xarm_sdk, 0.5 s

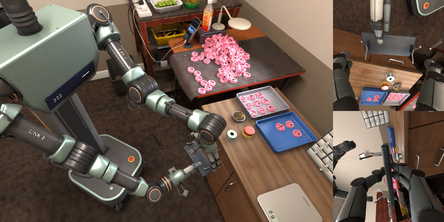R 626 83 765, 50 87 -6, -18 3 -98, 6, tips 0 -12 145, 12 11 146, -12 12 146. L 626 118 841, -4 13 -99, -87 49 10, 126, tips 0 88 137, 12 -87 139, -12 -87 139. Camera 671 -288 1605, -30 54 -79, 88 47 -1
right.set_servo_cartesian([626.1, 83.1, 764.7, -93.6, 9.9, -30.5])
right.set_gripper_position(41)
right.move_thumb(0.0, -11.7, 144.8)
right.move_index(11.5, 10.7, 146.4)
right.move_middle(-11.5, 12.1, 146.3)
left.set_servo_cartesian([625.9, 117.9, 841.2, 174.4, 5.3, -120.0])
left.set_gripper_position(850)
left.move_thumb(0.0, 87.7, 137.4)
left.move_index(11.5, -87.1, 138.6)
left.move_middle(-11.5, -87.3, 138.5)

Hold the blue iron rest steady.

right.set_servo_cartesian([626.0, 83.2, 765.5, -93.5, 10.0, -30.5])
right.set_gripper_position(0)
right.move_thumb(0.0, 9.7, 133.6)
right.move_index(11.5, -6.7, 138.0)
right.move_middle(-11.5, -5.0, 138.5)
left.set_servo_cartesian([622.9, 132.5, 871.4, 182.9, -3.3, -109.8])
left.move_thumb(0.0, 88.6, 137.7)
left.move_index(11.5, -87.7, 138.5)
left.move_middle(-11.5, -87.4, 138.4)
